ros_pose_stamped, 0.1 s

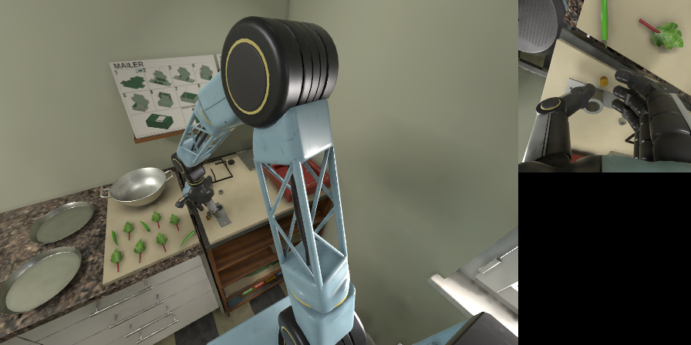R 603 126 83, 7 -4 -100, 88 47 5, 30, tips 0 -28 176, 30 25 178, 0 25 178, -30 26 178. Camera 17 165 724, 70 -35 -63, -45 -89 0
pose: {position: {x: 0.6035, y: 0.1259, z: 0.0832}, orientation: {x: 0.512, y: 0.858, z: 0.004, w: 0.041}}
gripper: {position: 0.0298}
thumb: {thumb_x: 0.0000, thumb_y: -0.0277, thumb_z: 0.1756}
index: {index_x: 0.0303, index_y: 0.0255, index_z: 0.1777}
middle: {middle_x: 0.0000, middle_y: 0.0255, middle_z: 0.1777}
ring: {ring_x: -0.0303, ring_y: 0.0259, ring_z: 0.1778}

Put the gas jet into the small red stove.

pose: {position: {x: 0.6053, y: 0.1229, z: 0.0686}, orientation: {x: 0.513, y: 0.858, z: 0.004, w: 0.041}}
gripper: {position: 0.0306}
thumb: {thumb_x: 0.0000, thumb_y: -0.0280, thumb_z: 0.1755}
index: {index_x: 0.0303, index_y: 0.0259, index_z: 0.1778}
middle: {middle_x: 0.0000, middle_y: 0.0258, middle_z: 0.1778}
ring: {ring_x: -0.0303, ring_y: 0.0269, ring_z: 0.1780}
